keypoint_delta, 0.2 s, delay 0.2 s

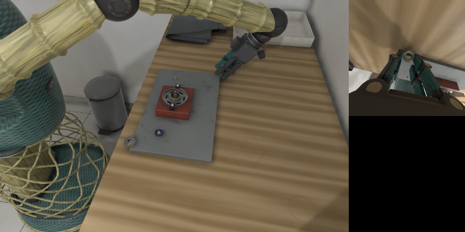R 167 558 743, -55 83 10, -18 0 -98, 27. Camera 601, -2 74 68, 100 3 0

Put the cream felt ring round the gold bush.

R442442465536521489538521498
